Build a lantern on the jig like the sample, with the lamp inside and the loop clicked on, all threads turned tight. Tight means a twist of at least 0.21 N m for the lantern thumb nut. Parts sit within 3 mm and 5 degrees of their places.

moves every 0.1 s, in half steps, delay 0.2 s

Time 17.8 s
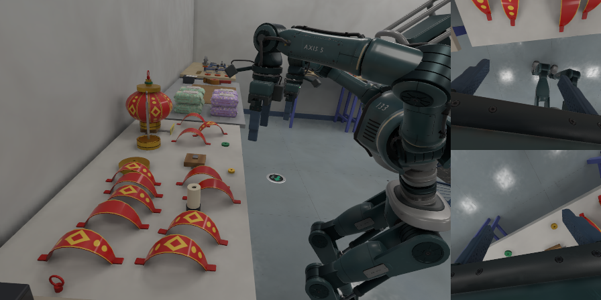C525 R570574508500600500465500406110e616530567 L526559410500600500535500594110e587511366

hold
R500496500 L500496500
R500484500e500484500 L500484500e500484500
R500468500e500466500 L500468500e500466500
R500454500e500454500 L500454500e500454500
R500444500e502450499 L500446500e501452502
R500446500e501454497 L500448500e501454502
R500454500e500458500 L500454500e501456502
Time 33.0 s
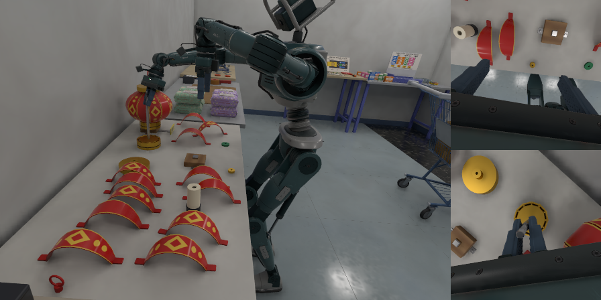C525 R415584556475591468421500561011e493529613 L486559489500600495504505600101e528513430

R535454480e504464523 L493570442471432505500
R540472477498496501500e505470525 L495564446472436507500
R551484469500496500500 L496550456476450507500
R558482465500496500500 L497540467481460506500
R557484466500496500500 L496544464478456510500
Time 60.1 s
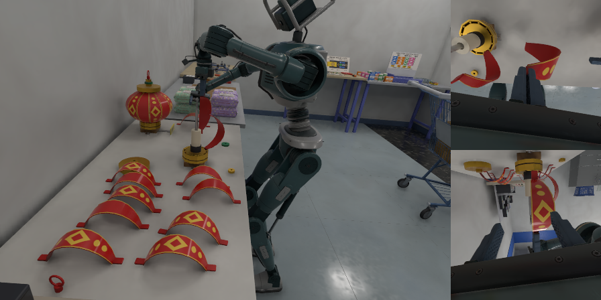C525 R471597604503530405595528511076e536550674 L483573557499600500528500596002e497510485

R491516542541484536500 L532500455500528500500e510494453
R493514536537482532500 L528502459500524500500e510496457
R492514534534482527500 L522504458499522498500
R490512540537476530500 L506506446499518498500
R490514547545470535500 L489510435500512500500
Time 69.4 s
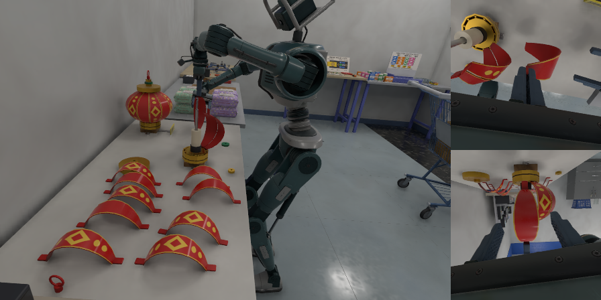C525 R476598595502538407597523512076e538547676 L477573556500600500502500600002e497509484

R513484499541484523500 L507504448500502500500
R513474499546480525500 L505506435
R513462499549476525500 L502510430
R516456500550474524500 L501512433
R514458504545476518500 L499510453
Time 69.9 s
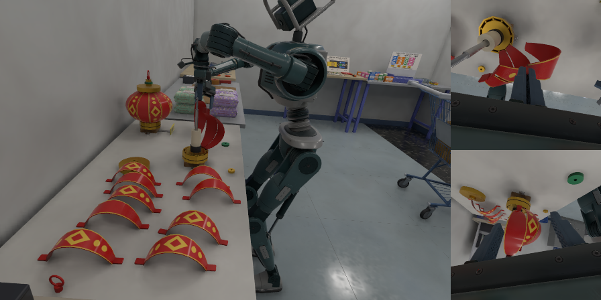C525 R480592595502572430585536539076e539537678 L478574541500600500503500600002e500509469

R509462504536480514500 L499506478
R511456503534480511500
R513438502541474511500e463454479
R515414503551466513500 L500498500e501494502
R516396505554464511500 Le501494502
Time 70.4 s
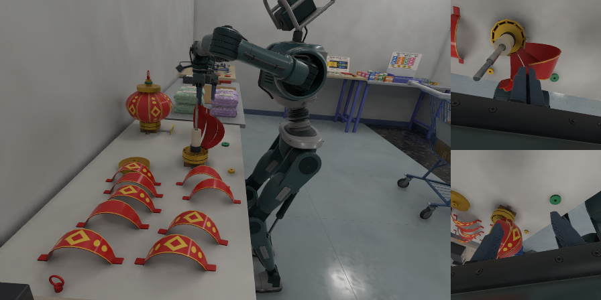C525 R484577596501594465567525570076e532528675 L478576535500600500503500600002e502510464

R516396505550466507500
R511414503539474503500
R505446502524484502500
R503476501510492501500
hold
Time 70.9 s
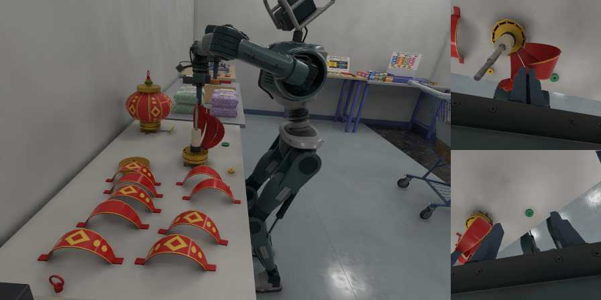C525 R487557597499600499548502588076e521513664 L478576535500600500503500600002e502509464

hold
hold
hold
L500500491
L498502485
L498506485
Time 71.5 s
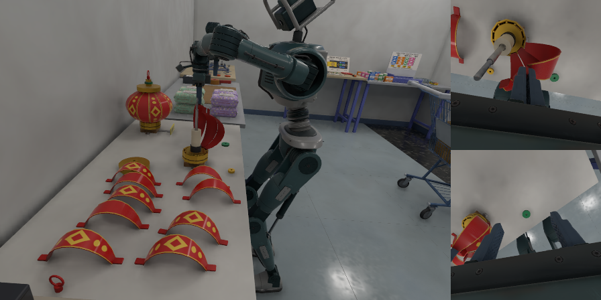C525 R487556597499600499547501588076e521512664 L478576534500600500503500600002e502509463

L499510494
L499516498
L500522500
L502528499
L502526499
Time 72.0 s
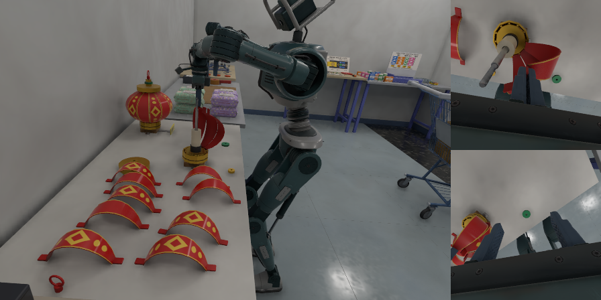C525 R487556597499600499547501588076e521512664 L478580532500600500503500600002e502511462

L500516500
hold
hold
hold
L500500500500500500512
hold
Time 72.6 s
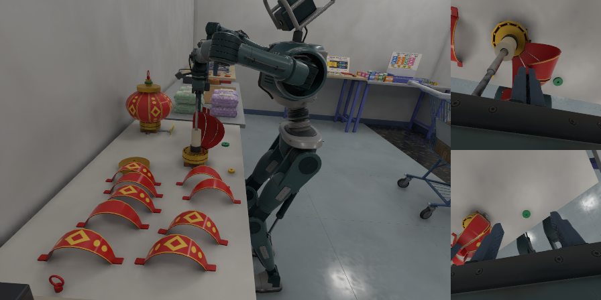C525 R487556597499600499547501588076e521512664 L478583532500600500503500600002e502513462

hold
hold
L500488500
L500468500
L500450500e509472500
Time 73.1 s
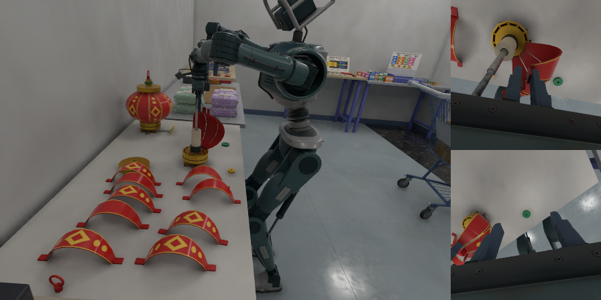C525 R487556597499600499547501588076e521512664 L478581532500600500503500600014e502513462

L502442499e511468499
L501440502e510468501
L500444500
L500450500
L500452500
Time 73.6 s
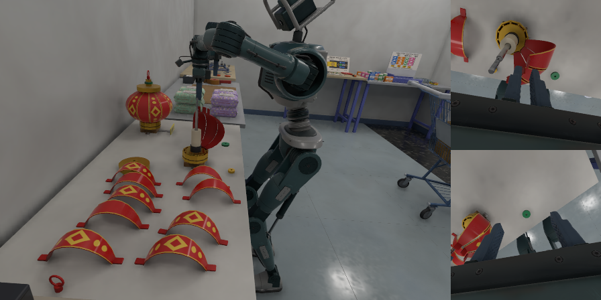C525 R487556597499600499547501588076e521512664 L478568532500600500503500600014e504506462

L500456500
L500464500
L500476500
hold
hold
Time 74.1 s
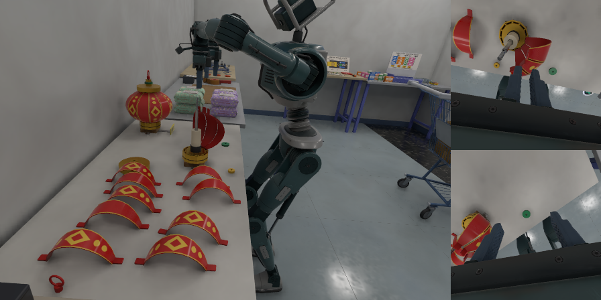C525 R487556597499600499547501588076e521512664 L478557532500600500503500600014e506502462

hold
B500501500
B500504500
B500508500
B500512500
B500516500
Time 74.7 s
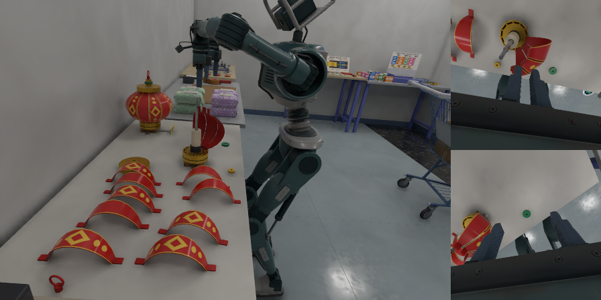C525 R487556595499600499547501588076e521512662 L478557530500600500503500600014e506502460

B500519500
B500523500
B501526500
B501530499
B501532499
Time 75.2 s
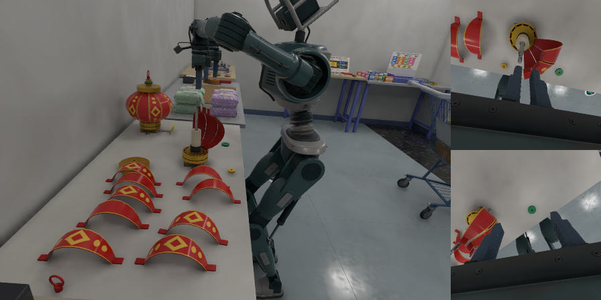C525 R487556583499600499547501588076e521512652 L478557519500600500503500600014e506502450

B500535500
R502500499 B500536500
B501538500
B501539500
B501540500
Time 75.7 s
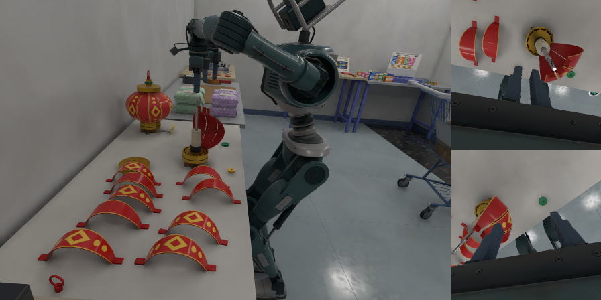C525 R487556566499600499547501588076e521512634 L478557502500600500503500600014e505502432

B500541499
B501540499
B501539500
B501538500
B500536500
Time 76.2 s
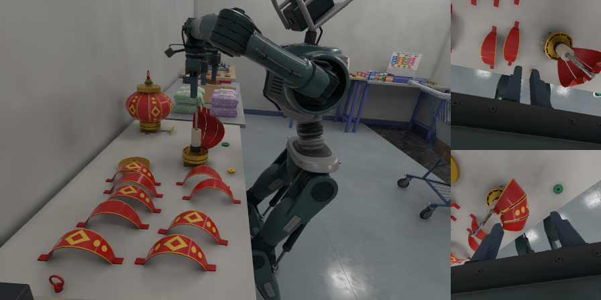C525 R486556544499600499547501588076e520512613 L477557479500600500503500600014e505502411

B500535500
B500533500
B501530500
B501526500
B501524500
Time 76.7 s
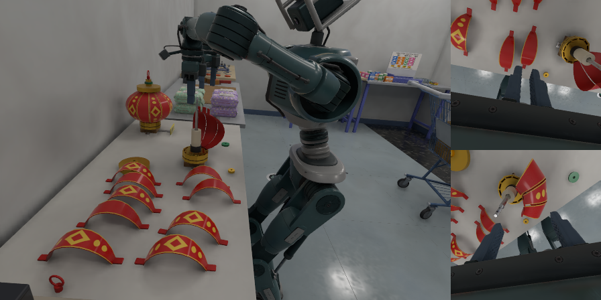C525 R486556528499600499547501588076e520512595 L477557463500600500503500600014e505502393

B500520499
B500517500
B500513500
B500509500
hold
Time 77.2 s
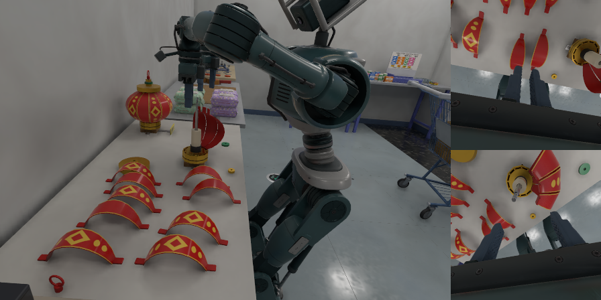C525 R486556517499600499548501588076e520512585 L477557453500600500503500600014e505502383

hold
hold
hold
hold
L507520508500500509540
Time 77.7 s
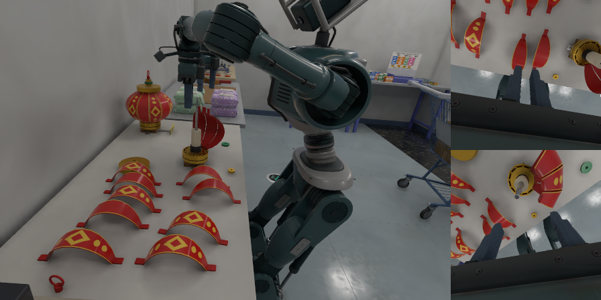C525 R486556517499600499548501588076e520512584 L477557453500600500503500600014e504502382

L514544517500500521540
L523568524500500532540
L527578528501500538540
L526568526503502533540
L522554522502502524534
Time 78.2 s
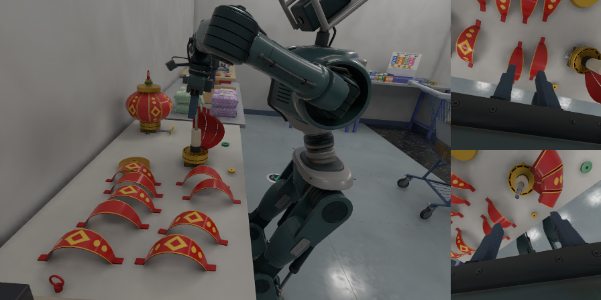C525 R486556517499600499548501588076e520512584 L481570457480598500504501600042e503503383

L519556521501500522500e485506534
L523564524501500522500e479512548
L525566525500500521500e476522555
L527564524501500518500e475532558
L523558521501500513500e479532553
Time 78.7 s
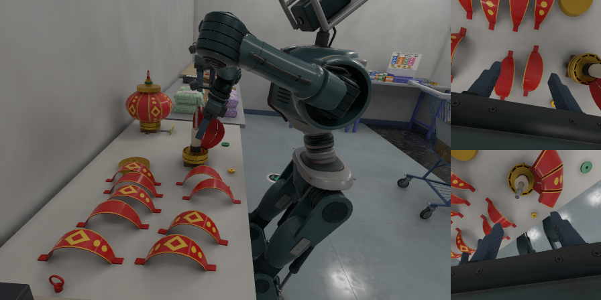C525 R486556517499600499548501588076e520512584 L488586463460591501505501600076e498506394

L523554521501500511500e482534554
L526562522502500508500e483544555
L530570525501500506500
L526562522
L517548518
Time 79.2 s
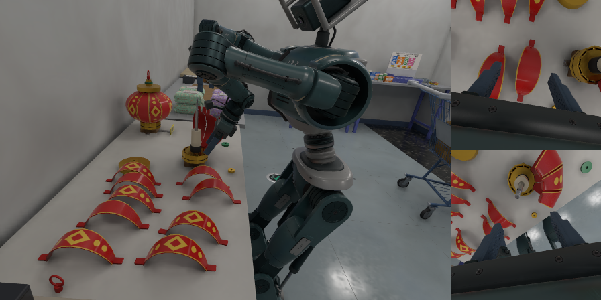C525 R486556517499600499548501588076e520512584 L495602469451587502504501600076e493517409

L503544510
L492546507
L492532502
hold
hold
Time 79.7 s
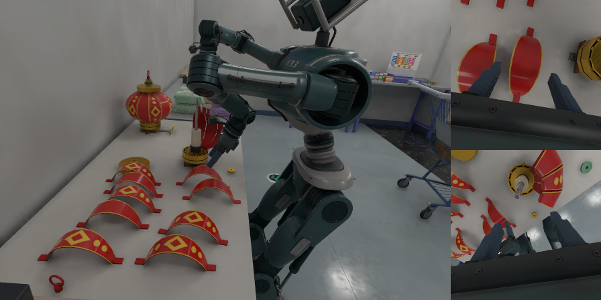C525 R486556517499600499548501588076e520512584 L496614472451587502504501600076e492527414

hold
L492514502e500500509
L483530503e500512509
L479538503
L479538500
L479534500
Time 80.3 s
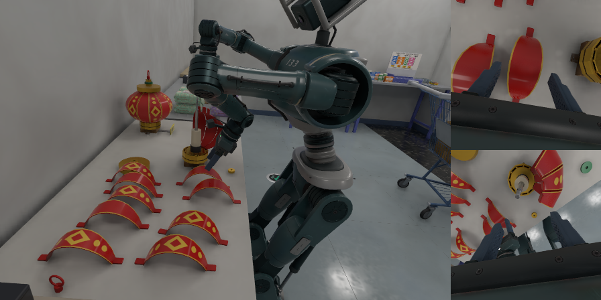C525 R486556517499600499548501588076e520513584 L493618472451587502505501600076e492529415

L484530500
L491518500
L496506500
hold
hold
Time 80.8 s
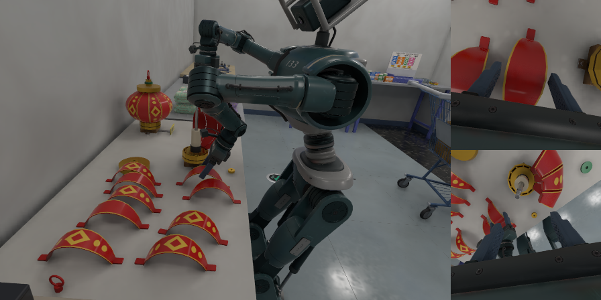C525 R486556517499600499548501588076e520512584 L489625472451587502505501600076e492533415

L500500500498500501481
hold
hold
hold
hold
hold
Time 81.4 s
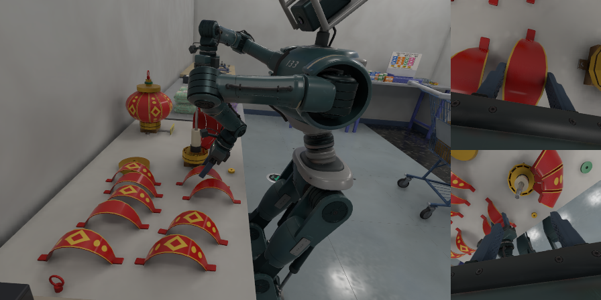C525 R486556517499600499548501588076e520512584 L489625472450587501505501600061e492533415

R500500496500490500460 L500486500502500499496
R497500486500474500460e495500498 L500462500e500468491
R493502472500452500460 L498444497506496499500e500460475
R490504462500432500461 L496442493516490496500e501460453
R488504454500416500500 L490456487527484491500
R488504450501410502500 L487474482534478488500
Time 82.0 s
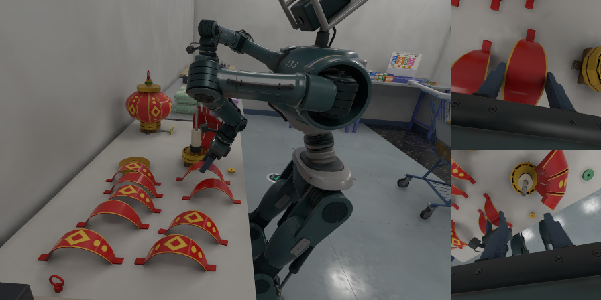C525 R485556513499600499525501597047e516512580 L489617472451587503503498600061e492526410

R488504450501408502500 L485484477545470482500
R488504450500408500500 L482484471557462475500
R491502455500418500500 L481482470556462473500e544522370
R492502465500434500500 L483482473546468476500e543516398
R492502470500440500500 L486484478541472475500e542512419
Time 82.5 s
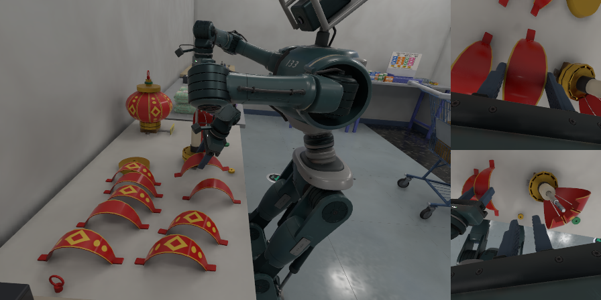C525 R482557500500600499447501585022e507514570 L486610466462588527474462589061e499530381

R490504466498434501500 L485486477542470469500e547514425
R490504458498424501500 L482482471546468463500e550506430
R490504453500414500500 L482480469549466456500
R489504451501410502500 L482480471544468457500
R487502452501410502500 L482482476534476463500
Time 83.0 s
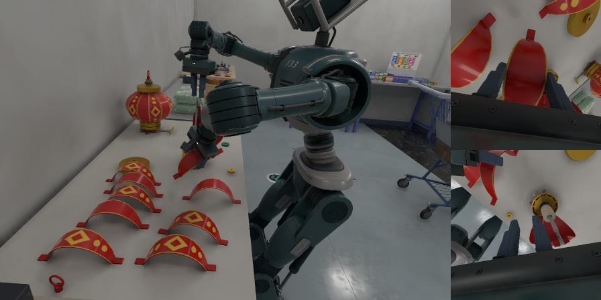C525 R480558490500600499407500538022e501516561 L481605459475582552438445556061e512532361

R490504458500420500500 L486482478530480464500e532516471
R493504467500438500500 L486482476531478457500e539540467
R493502472500446500500 L486480471535476448500e541554470
R493502467500438500500 L484476468538476442500
R489502460500424500500 L482474469538476442500
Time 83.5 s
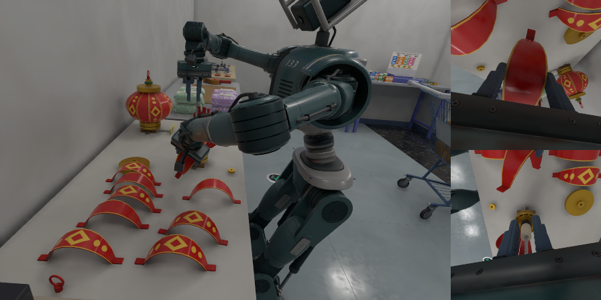C525 R477559479500600500406500465022e497518551 L476600452490567574408465519061e521538352

R488504454500414500500 L486478476530482451500
R489504451500410500500 L491484484520490466500
R489504451500408500500 L494492494509496483500
R488504454500414500500
R490504462498430501500
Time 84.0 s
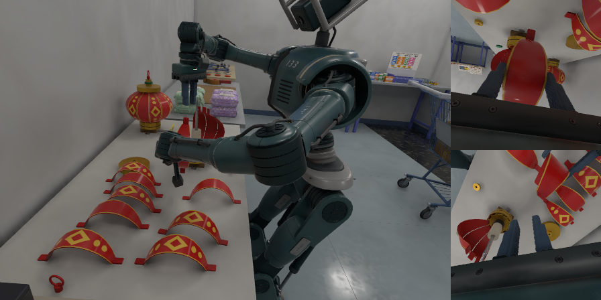C525 R475560468500600500449500414022e494520539 L473596446500550586400498501061e526545350

R493508472498448501500
R496520484500466500500
R497528490500480500500
hold
hold
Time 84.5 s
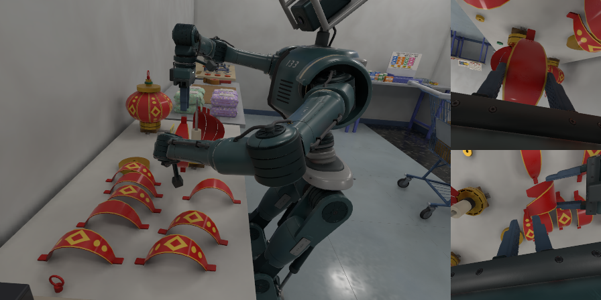C525 R473563461500600500497500400022e493522532 L473596446501550586400499502061e526545350

R500500500
hold
R500508500
R500524500
R497536499
R497534499
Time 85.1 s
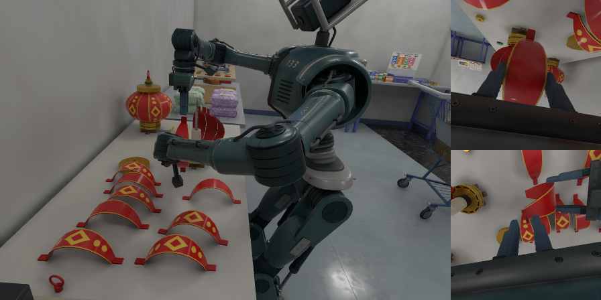C525 R473565460500600500499500400022e493523532 L473596446501550586400499502061e526545350

R500526500498500501478
hold
hold
hold
hold
